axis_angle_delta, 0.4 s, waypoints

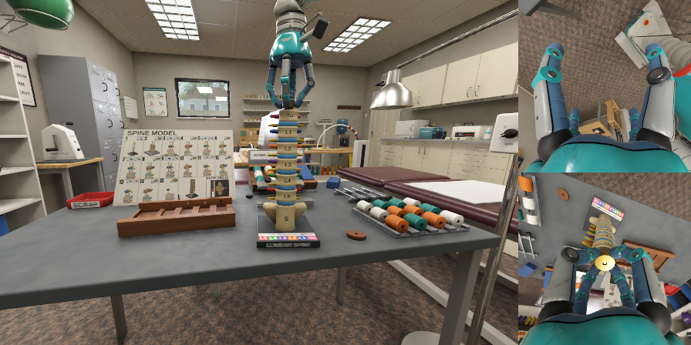R 527 -297 315, 1 0 -100, 71 70 0, 22, tips 0 -18 123, 19 0 123, 0 18 123, -17 0 123. L 361 259 307, 0 0 -100, 0 -100 0, 126, tips 0 73 123, 73 0 123, 0 -73 123, -73 0 123. Base. Head -27 11. Camera 162 -42 247, 88 -44 -19, -45 -89 0

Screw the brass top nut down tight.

right position: -0.1 -0.1 0.1; rotation: -0.01 0.00 1.00 39.8; gripper: 3.0; thumb: 0.0 -0.5 -0.1; index: 0.4 0.0 0.0; middle: 0.0 0.5 0.0; ring: -0.5 0.0 0.0
left position: 0.0 0.0 0.0; rotation: 0.27 -0.93 0.23 0.1
base: 0.0 0.0 0.0
head: 0.0 0.1
